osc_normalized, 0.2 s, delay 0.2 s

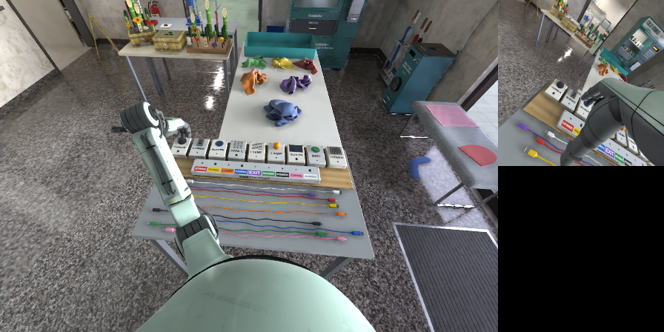R 624 348 254, 0 0 -100, 100 0 0, 115, tips 19 -13 148, 27 125 149, 5 125 150, -16 126 145. Base. Camera 106 8 816, 63 7 -77, 11 -99 0

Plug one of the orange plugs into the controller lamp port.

[0.000, 0.000, 0.000, 0.000, 0.000, 0.000, -0.40, 0.000, 0.000, 0.000, -0.013, 0.000, -0.007, 0.008, -0.104, -0.234, 0.018, -0.205, -0.313, 0.000, 0.000, 0.000]
